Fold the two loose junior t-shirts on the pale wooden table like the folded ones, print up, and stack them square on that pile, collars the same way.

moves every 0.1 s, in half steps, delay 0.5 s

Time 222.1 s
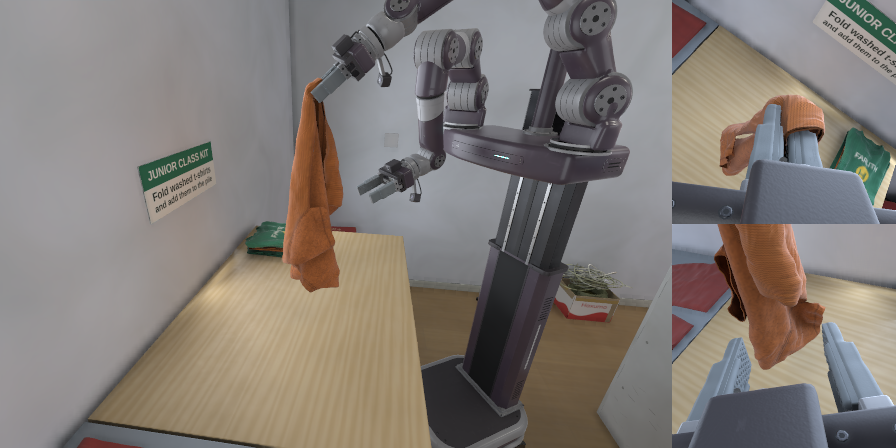C524 R520570460417537459455500590060e561482472 L488507435425566492474482595007e594440438

hold
hold
hold
hold
hold
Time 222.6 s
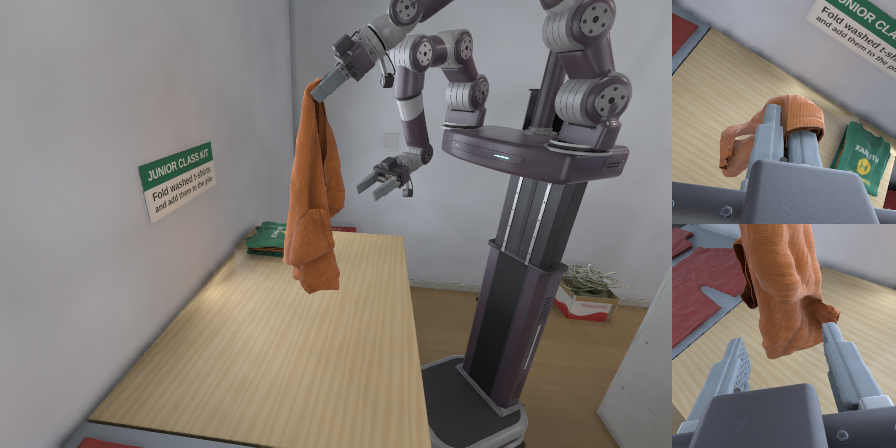C524 R520570462427536442438500579060e549484485 L488507433425566497481483597007e595440436

R503498501
hold
L503498503
R502500495500504500500 L504498505500498500500
R501504488500508500500 L503498507502494499500
R502510479500512500500 L504500509501490497500
R499514474503516501497 L502500510499486498500
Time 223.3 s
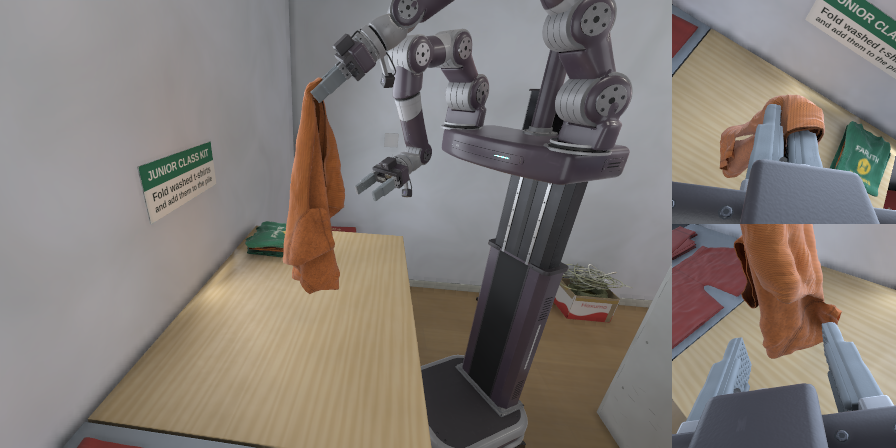C524 R520570462427536442438500578060e548484486 L488506433425566497481483597007e595440436

R499514470503518501500 L500498511500486500500
R500514471500518500500 L501498513501486502500
R498514472500518500500 L503498512500484500500
R497516473500518500497 L501498513498484501500
R494516472500518500500 L499498512498484501500
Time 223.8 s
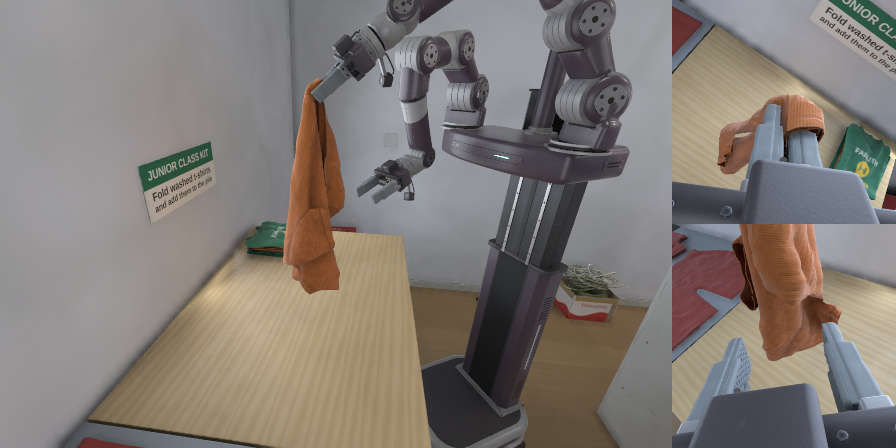C524 R520572459423536447443500582057e551485480 L489507435426567493476483595007e595440437

R494516472503518501500 L499498513500484500500
R492516473503518501500 L501498513500484500500
R491516471500516500497 L501498513500484500500
R489516472500516500500 L500498511500484500500
R488516474500516500500 L500498511498486501500
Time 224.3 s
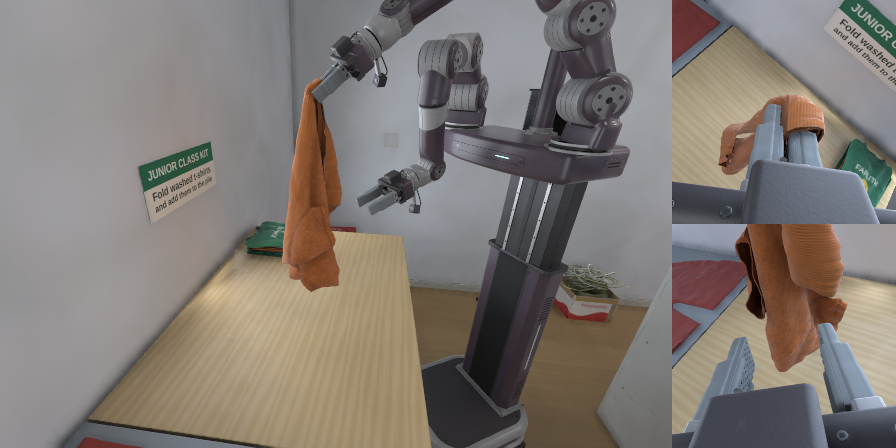C524 R519577451416536460457500591054e562488468 L488507437427566482462483591007e593441441

R490514478500512500500 L502496510499488503500
R493508485500508500500 L501498508500492500500
R499502492500506500500 L502498505500496500500
hold
hold
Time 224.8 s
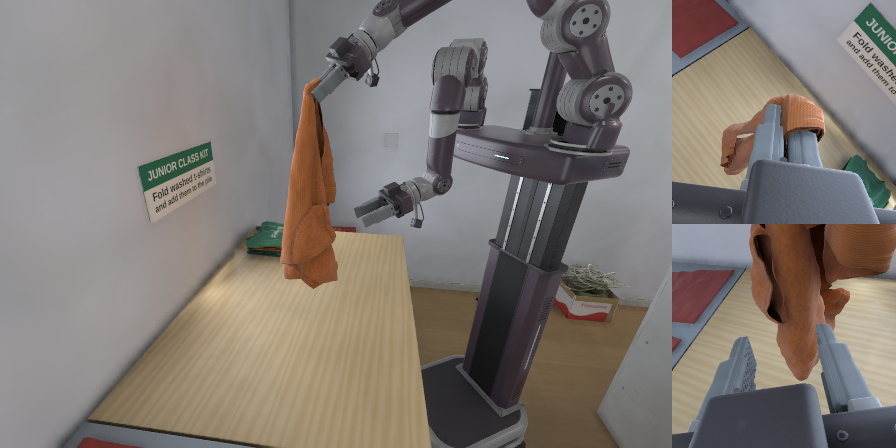C524 R516581443410536474472500596051e569492460 L487507440431566472449483584007e591443445

L503498501
R501498502
hold
R499498503
R499498503
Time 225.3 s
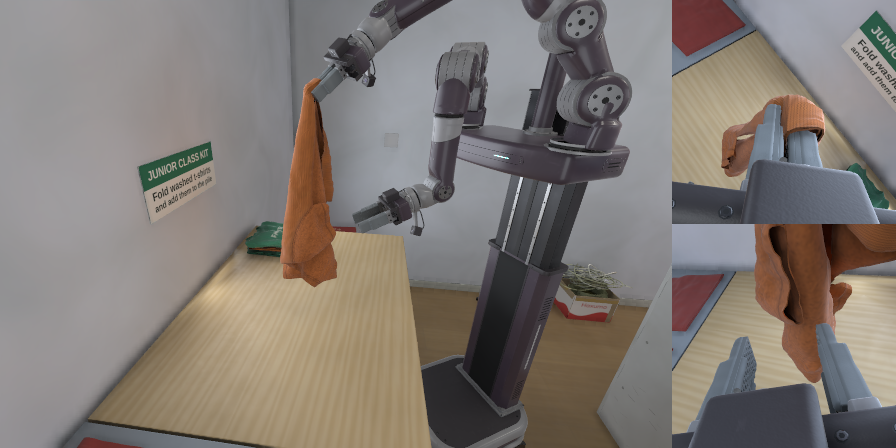C524 R514583440409536480478500598051e571495458 L487507441432566468445483582007e590445447

hold
hold
hold
R497500499500496500500
R491504495498492501496
R486506489499488503500
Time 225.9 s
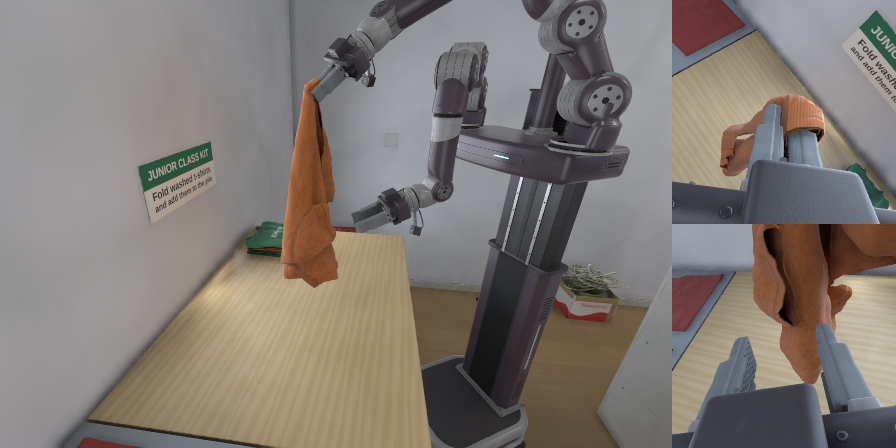C524 R514583440409536480478500598051e571495458 L487507441432566468445483582007e590445447

R483508486499486503500
R481510487499484503500
R481510487497484503495
R481508487497484503500
R483508486499484503500
R486508489499488503500
R490504493498490501500
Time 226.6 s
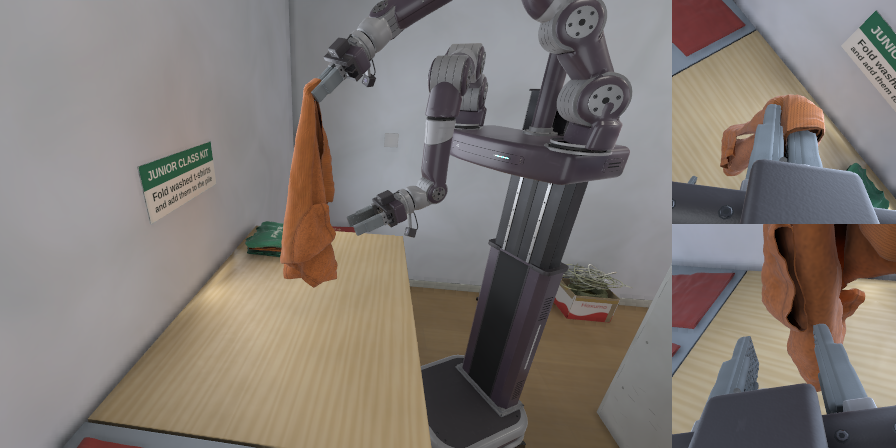C524 R510585438410535473471500596047e567497460 L487507441432566468445483582007e590445447

R497500497
R502498499500498500500
R503498501
hold
hold
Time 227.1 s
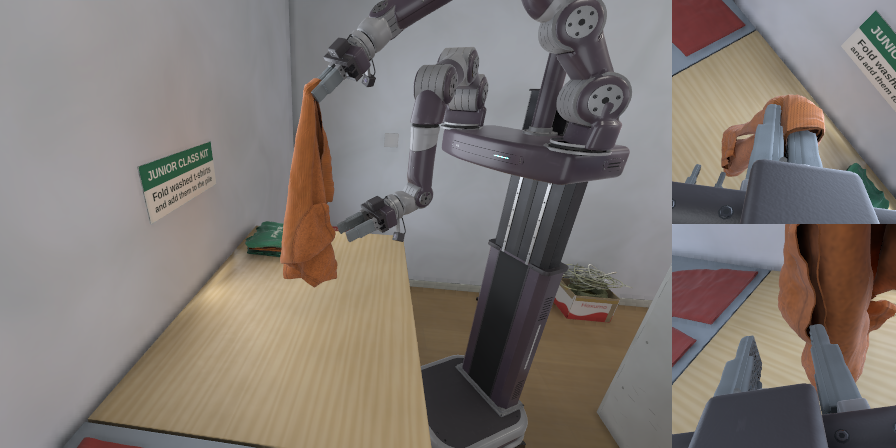C524 R505588434414532461458500591042e560502463 L487507441432566468445483582007e590445447

hold
R503498501
R504498500
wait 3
R496498500
R489498500
R484500498
